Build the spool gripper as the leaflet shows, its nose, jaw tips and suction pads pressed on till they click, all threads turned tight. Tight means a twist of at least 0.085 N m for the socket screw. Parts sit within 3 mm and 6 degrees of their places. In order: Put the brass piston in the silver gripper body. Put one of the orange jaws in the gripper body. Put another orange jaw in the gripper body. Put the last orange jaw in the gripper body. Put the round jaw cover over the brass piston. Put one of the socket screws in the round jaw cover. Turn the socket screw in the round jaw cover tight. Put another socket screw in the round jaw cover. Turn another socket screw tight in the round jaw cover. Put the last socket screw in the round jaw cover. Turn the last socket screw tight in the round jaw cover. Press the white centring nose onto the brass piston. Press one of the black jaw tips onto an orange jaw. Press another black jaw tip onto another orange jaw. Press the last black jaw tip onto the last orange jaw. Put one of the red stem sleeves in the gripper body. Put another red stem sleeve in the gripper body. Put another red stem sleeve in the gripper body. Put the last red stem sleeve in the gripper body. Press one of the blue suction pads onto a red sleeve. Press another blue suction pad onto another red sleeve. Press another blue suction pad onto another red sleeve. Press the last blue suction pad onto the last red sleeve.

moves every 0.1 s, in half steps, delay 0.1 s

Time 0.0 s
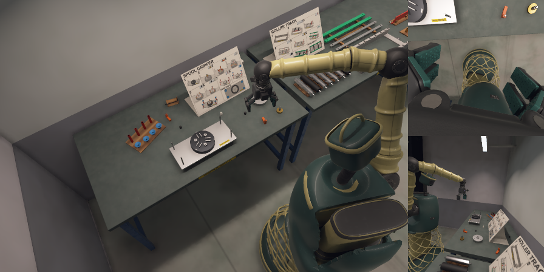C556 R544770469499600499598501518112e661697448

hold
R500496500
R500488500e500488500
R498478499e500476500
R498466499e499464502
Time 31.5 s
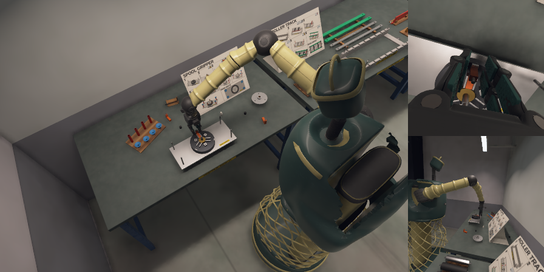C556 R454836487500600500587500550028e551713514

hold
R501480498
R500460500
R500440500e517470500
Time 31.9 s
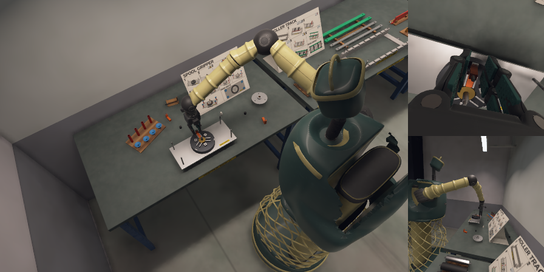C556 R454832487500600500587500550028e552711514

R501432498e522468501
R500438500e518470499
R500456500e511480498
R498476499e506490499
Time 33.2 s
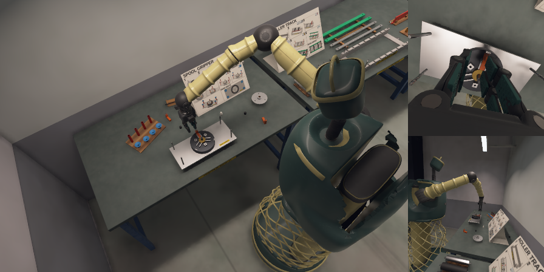C556 R447818477500600500583500556028e548704510

B498500564
B498500570
R500500497 B498500575
B498500578
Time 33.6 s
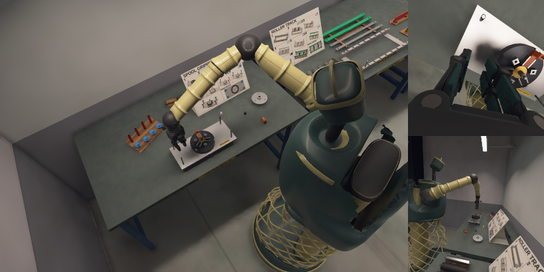C556 R432818440500600500569500572028e520704491

B498500577
B498500576
B498500573
B498500568
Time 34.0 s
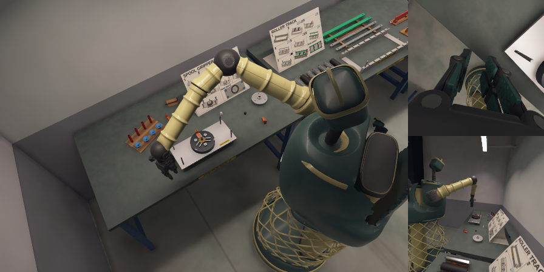C556 R424818403500600500553500585028e503704474

B498500560
B499500552
R500498503 B499500541
B499500530
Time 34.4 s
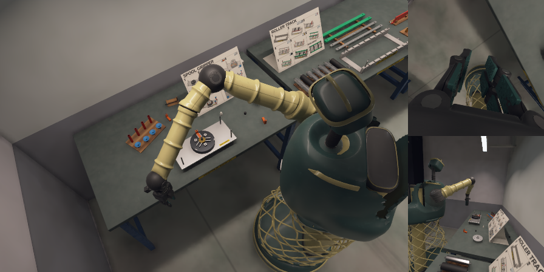C556 R424818368500600500537500593028e488704453

R500500503 B499500518
R500500503
R499500504
hold
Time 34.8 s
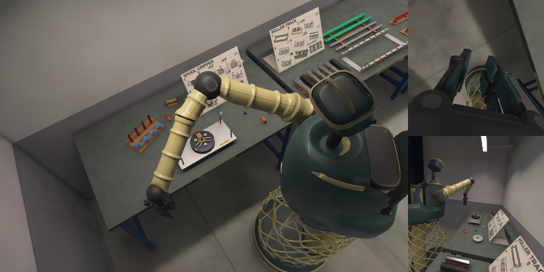C556 R426818358500600500531500595028e485704446

hold
hold
R498498520500502500512
R493496547
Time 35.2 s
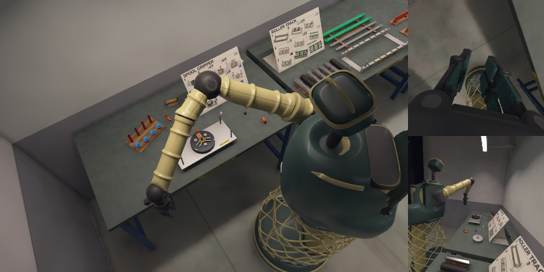C556 R426818358500600500531500595028e485704447

R489494573500504500500e509492556
R486496591500508500500e512494568
R486498601500510500500e516492573
R486496604500510500500e518492575
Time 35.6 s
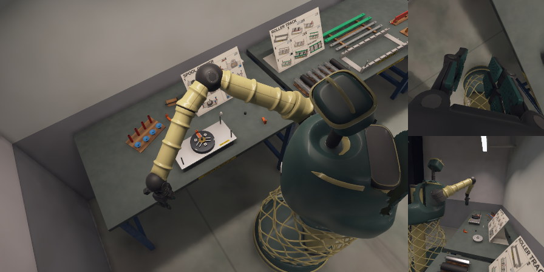C556 R423818373500600500535500594040e487702457

R486496604500510500500e520492571
R484498607501510498500e521496570
R484498604501510498500e521500567
R484500604500510500500e522502568
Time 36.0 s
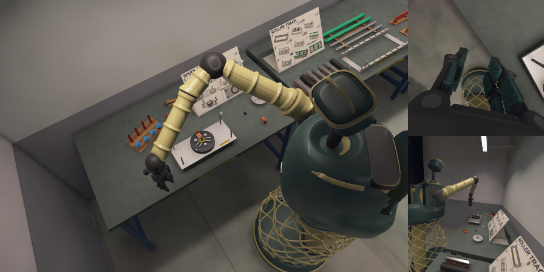C556 R420817398500600500543500591040e492701477

R485502603500510500500e523502564
R485502605502510501500e524504562
R484502604502510501500e524506559
R485504605501510498500e524508559
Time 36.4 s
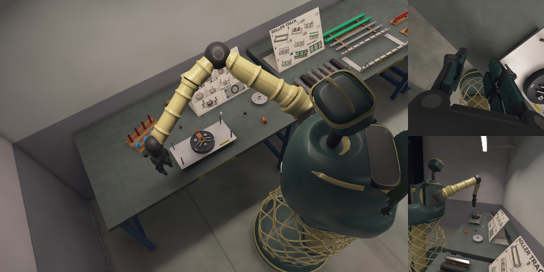C556 R417818421499600500549501587040e498702491

R485506605501510498500e523510556
R485506603500510500500e524512552
R484508604500510500500e524514552
R485508603502510501500e522516548
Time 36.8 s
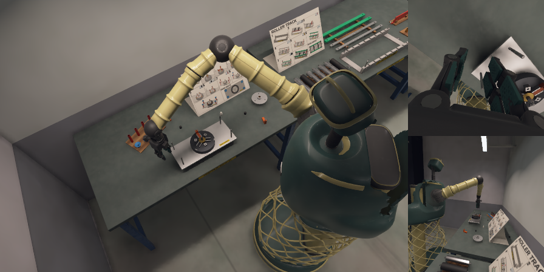C556 R413819444500600499556501583040e503705503

R485510603502510501500e522516545
R485512603500510500500e520520544
R484510604500510500500e518520540
R485514603503510500500e517524537
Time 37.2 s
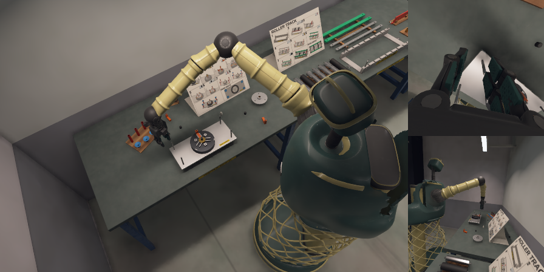C556 R410821467500600499562501579040e507709513

R485516603503510500500e514526535
R483518601500510500500e514528535
R484520600500510500500e512528531
R486522601502510501500e509532529
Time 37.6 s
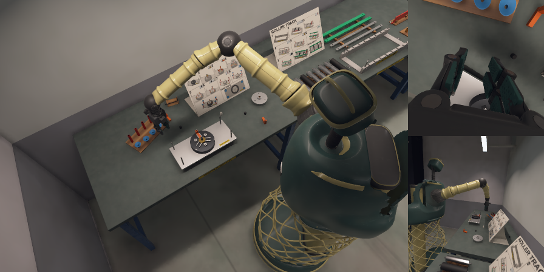C556 R407825489500600499568500574040e510716521

R484526600502510501500e510530524
R486528598502510501500e504536522
R485530595502508501500e500540520
R485534595502508501500e498542516
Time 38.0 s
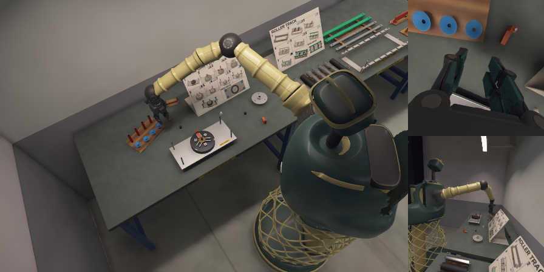C556 R403831511500600500573500568040e511724526

R485536593502510501500e496542512
R486538584502510501500e493544510
R490532565
R494524543
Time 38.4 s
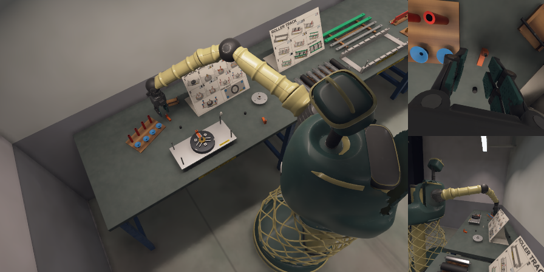C556 R401840531500600500577500563040e510733528

R496510519
R499502504
hold
hold
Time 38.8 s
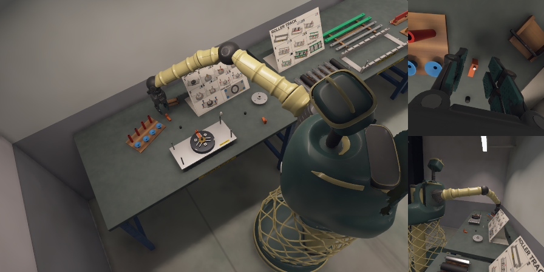C556 R400842535500600500577500563040e510735528

hold
hold
R499498494
R497498493
hold
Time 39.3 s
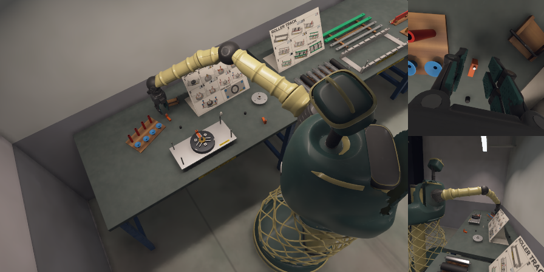C556 R400842535500600500577500563040e509735528

R500498497
hold
hold
R503514500
R504528501
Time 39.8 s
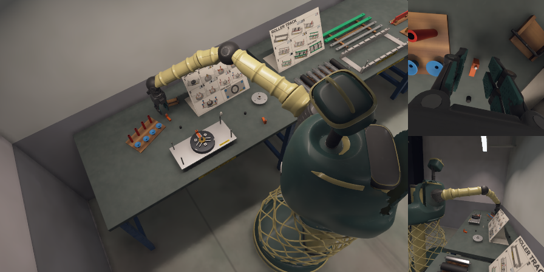C556 R400842535500600500577500563040e509735528

R505538504500502500500
R503540502
R503538500
R501528498e498522503
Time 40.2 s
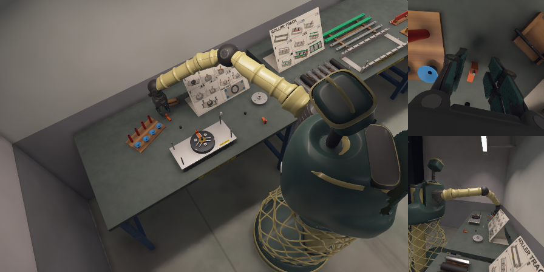C556 R401849535500600500578500563040e508738527

R501514498
hold
hold
R500498497500500500460
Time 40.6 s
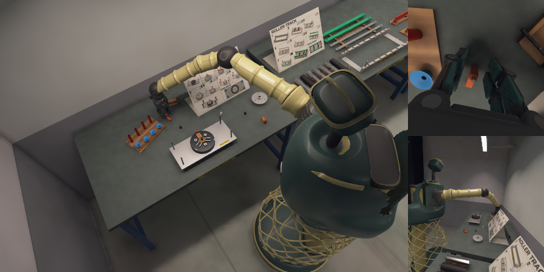C556 R401853535500600500578500563040e508741528

hold
hold
hold
hold
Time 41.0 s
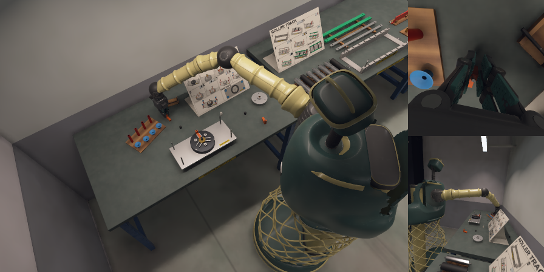C556 R401853535500600500578500563013e508741528

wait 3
R500490500
R501478496500498500500
R508460471500486500500
R517448446500470500500
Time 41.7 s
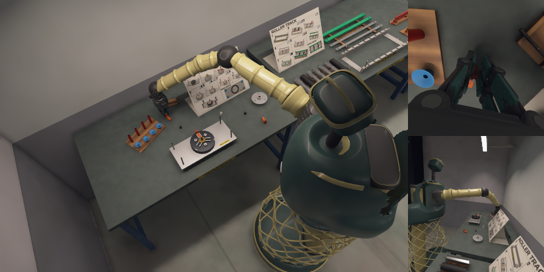C556 R401851534500600500577500564013e509738528

R523440428500456500500
R531442416500446497500e527452510
R539448412500442497500e529460514
R543456413498440499500
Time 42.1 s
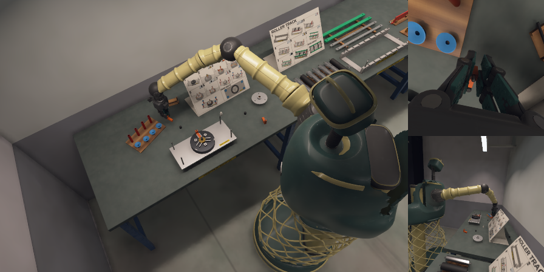C556 R405840520499600501555500584013e513729529

R547460411498440499500
R550462408500440497500
R551466406500440497500e521472505
R553472410500440497500e520478507
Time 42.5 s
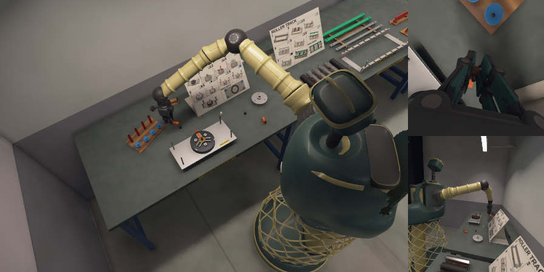C556 R416830499499600501508499600013e520719532

R557478411500440497500e516480505
R557478411498440499500e513482502
R559480409500440497500e510484500
R560480407500440497500e507484497
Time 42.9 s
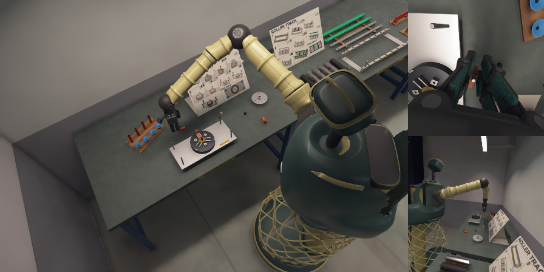C556 R428825480499600500464500593013e523714532

R561484409500440497500e502488497
R561488413498440499500
R559490415498442499500
R558492421500448497500
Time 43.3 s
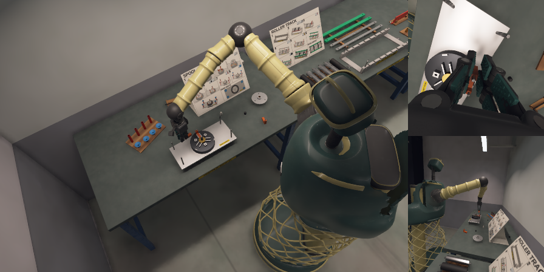C556 R440822463499600500430499572013e523712531

R547494435501466498500e493492490
R532496456500484500500
R515498479
R504498491498498499500
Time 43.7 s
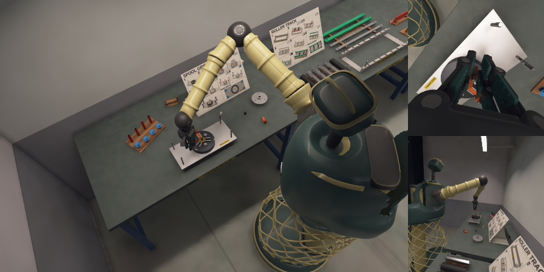C556 R450821448499600501413499550013e522709528

hold
hold
R500500500
hold
